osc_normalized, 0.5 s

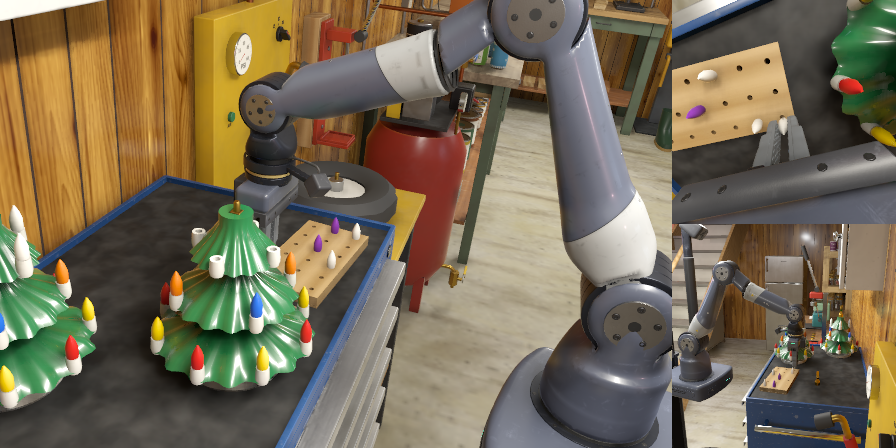R 534 89 54, 0 1 -100, -17 99 1, 12. Base. Camera 89 762 529, 40 -79 -46, -87 -49 9

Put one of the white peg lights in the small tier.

[-0.027, 0.414, 0.641, -0.008, 0.006, 0.000, 0.87, 0.000, 0.000, 0.000]
